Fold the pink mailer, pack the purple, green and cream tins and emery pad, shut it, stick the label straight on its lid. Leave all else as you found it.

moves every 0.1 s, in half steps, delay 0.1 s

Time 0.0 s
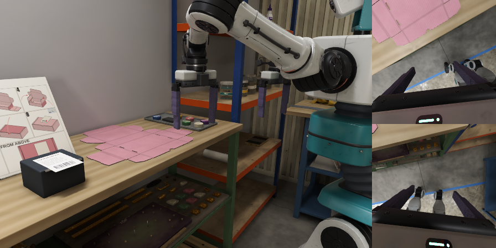C515 R591564529500600500582500557128e654512566 L511560469500600500582500557128e518481395

hold
R500494500 L500494500
R500480500e500482500 L500480500e500482500
R500466500e500464500 L500466500e500464500
R500462500e500460500 L500462500e500458500
R500470500e500468500 L500470500e498466500
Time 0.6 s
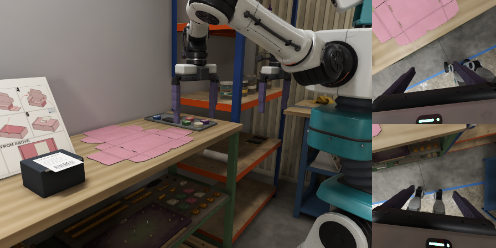C515 R591559529500600500582500557128e654507566 L511556469500600500582500557128e518477395

R500484500e500482500 L500484500e498482500
hold
L500500500
R500498500
hold
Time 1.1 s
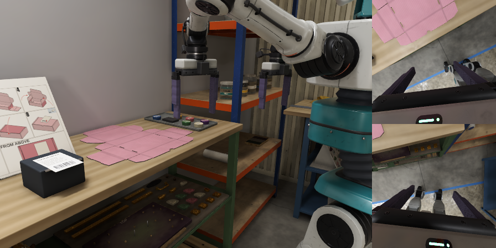C515 R591555529500600500582500557128e654503566 L511552469500600500582500557128e517472395

hold
B500500503
B500500511
B500500520
L500500498 B500500530
B500500539
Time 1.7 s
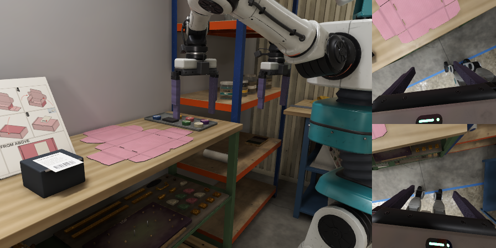C515 R588555527500600500580500560128e650503567 L510551465500600500580500560128e519472391

R498500498 L500500498 B500500547
B500500554
L500500498 B500500561
B500500567
B500500572
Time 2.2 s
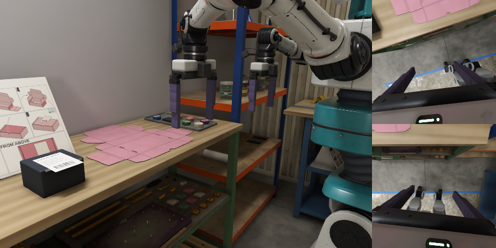C515 R574555516500600500567500574128e627503567 L509551440500600500567500574128e532472369

B500500575
B500500578
B500500579
L502500498 B500500579
B500500578
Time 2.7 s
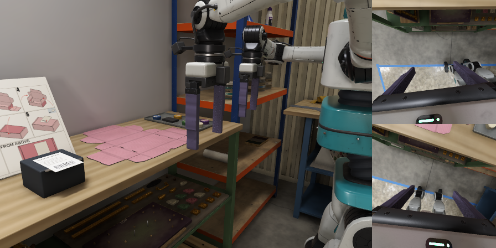C515 R559555497500600500546500589128e594503558 L516551407500600500546500589128e560472342

L500500500 B500500575
B500500572
B500500567
B500500562
B500500555
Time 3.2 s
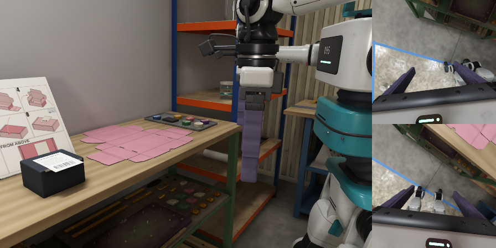C515 R548555470500600500516500599128e564503541 L535551370500600501516500599128e594473324

B500500548
B500500540
L498500502 B500500531
B500500522
R500500502 B500500512
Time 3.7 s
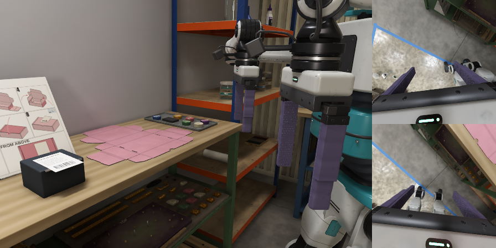C515 R546555454500600500498500600128e550503527 L551551354500600500498500600128e616472318

L498500502 B502500504
B508500500
L498500500 B519500500
B531500500
B542500501
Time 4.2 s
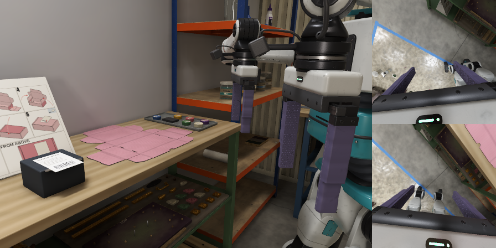C515 R542555452499600500496500600128e544503525 L549551352499600500496500600128e615472318

R496502501 B550500501
B556500501
B561500501
B564500501
B565500501
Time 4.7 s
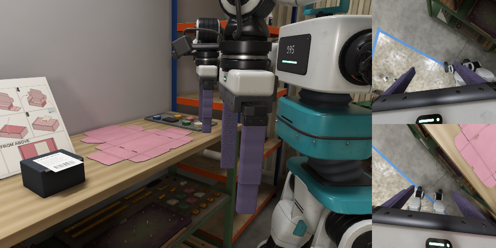C515 R517555450500600500496500600128e516503524 L524551351500600500496500600128e587472317

B563500501
B559500501
B554500501
B547500500
B538500500
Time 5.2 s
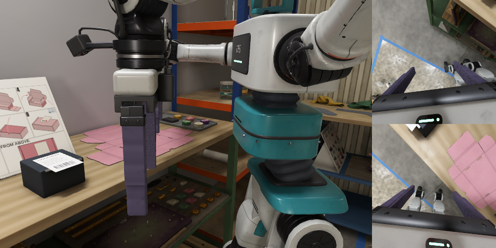C515 R479555448500600500495500600128e481503522 L487551349500600500496500600128e553472315

B527500500
B516500501
B506500499
B500500493
B499500481
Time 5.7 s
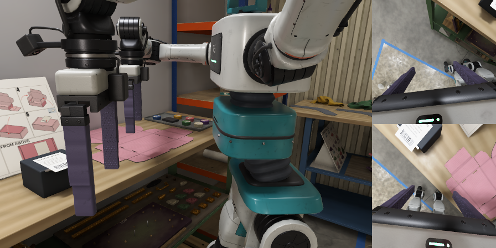C515 R466555448500600500495500600128e468503521 L473552348500600500496500600128e540472314

R500500502 B500500468
B501500456
L498500502 B501500447
R500500502 B500500439
B500500432
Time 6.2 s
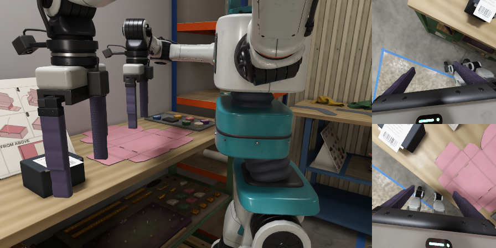C515 R467555460500600500509500600128e479503533 L461551361500600500509500600128e522472318

B500500427
L498500502 B500500426
B500500426
B500500429
B500500433
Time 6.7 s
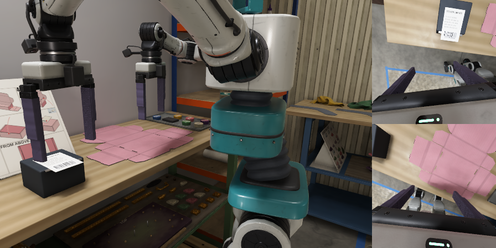C515 R475555485500600500536500593128e507503552 L442551391500600500536500593128e489471334

B500500440
B500500448
L500500498 B500500459
B500500470
L500500498 B500500482
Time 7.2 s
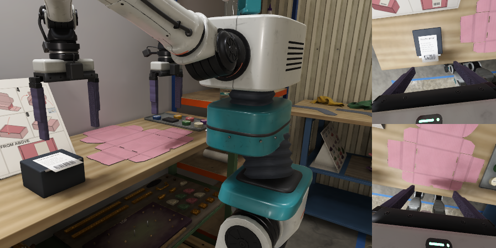C515 R486555503500600500555500583128e531503561 L433551418500600500555500583128e466471352

R500500498 L502500498
hold
L500500498
hold
hold
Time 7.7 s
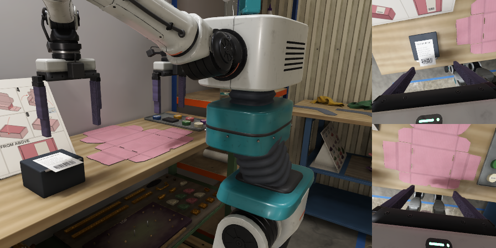C515 R488555505500600500558500582128e534503561 L432551421500600500558500581128e464472354

hold
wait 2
R503502495498502498500
R508504487493502497500e504502501
R513504478489504496500e507498503
R518504473485506492500e509498505
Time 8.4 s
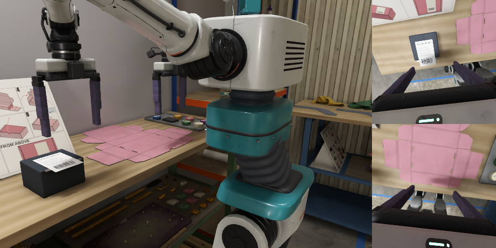C515 R489556503502600497559502581128e534503562 L432551421500600500558500581128e464472354

R525504464480508489500e507500507
R529504455478510487500e507500509
R532500448473514484500e509498509
R534494442471518480500e514496510 Le502498500
R537486436466522479500e514498510 Le502500502
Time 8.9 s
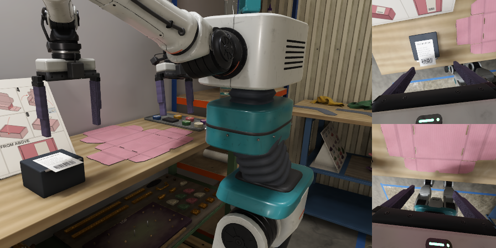C515 R496557492511597478566509574128e537503563 L432551421500600500558500581128e463471354

R538478431464526475500e516500512 Le502500502
R535468428461530470500e518498511 Le502498500
R529456427458534466500e518498513 Le500500500
R521444428458538462500e520500513 Le500498500
R510436432457542458500e522500513 Le498506498
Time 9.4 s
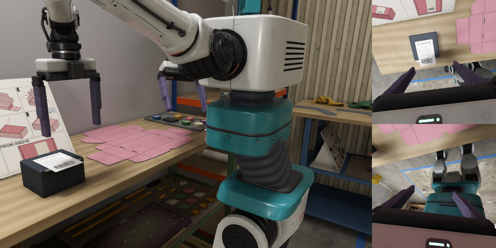C515 R506548471523575438588510546128e541502567 L432551421500600500558500581128e464471354

R496426436456546454500e523500515 Le498506498
R478418447456552448500e525500514 Le500500500
R460416462457556442500e527502516 Le500498502
R444420476456558436500e529504516 Le500500500
R426426493455560430500e528506514 Le500500500
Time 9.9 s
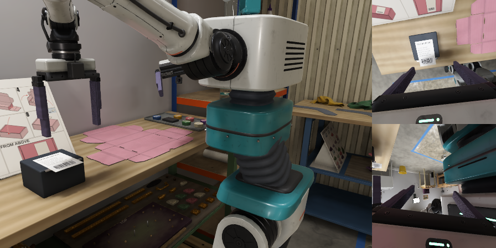C515 R502528457514538408597478505128e547501570 L432551421500600500558500581128e464472354

R409438514456562424500e528508514 Le500500500
R398454534455562420500e528510514 Le500500500
R390474549455562418500e526510512 Le500500500
R387498564457562416500e522508511
R390522574458562413500e519504507 Le500496500
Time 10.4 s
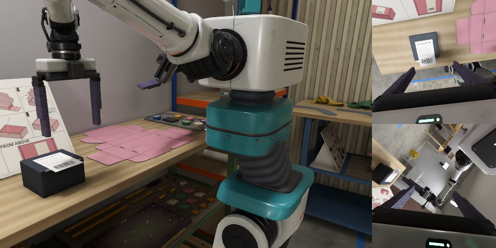C515 R473514465464501407541410483128e555502574 L432551422500600500558500581128e464472354

R399544580462562415500e513500504 Le502498500
R414562582467560416500e507494503 Le502502500
R433576577476558421500e502486502
R456582570485552427500e493482497 Le498504500
R479584562494546432500e489476494
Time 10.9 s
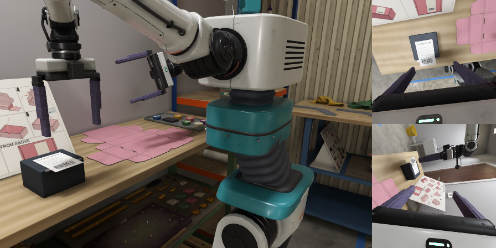C515 R449530486425523438461409513128e557501575 L432551422500600500558500581128e464471354

R503584556500542435500
R522576551503538439500e487474492
R540572546505536443500
R555568542510532444500
R565558539512528446500
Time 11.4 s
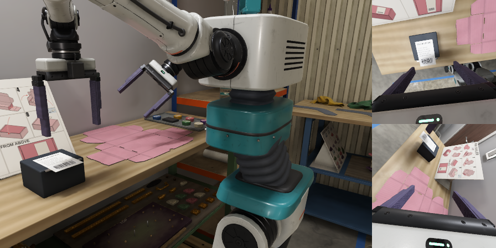C515 R454551500434567466425444535128e554494573 L432551422500600500558500581128e463472354

R574546533510524450500
R580538530511522452500
R582530530513520455500
R579520526514516459500
R576512523512514462500
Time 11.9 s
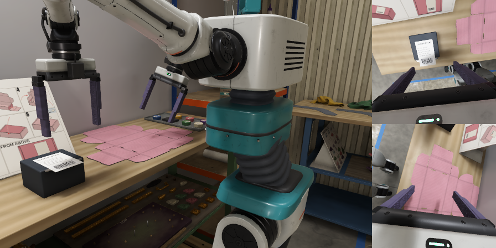C515 R475562509466593486416476549128e552485570 L432551421500600500558500581128e463472354

R570506520511512466500
R563502516510510470500
R555498514508508474500
R546496511507506479500
R536496509505504483500
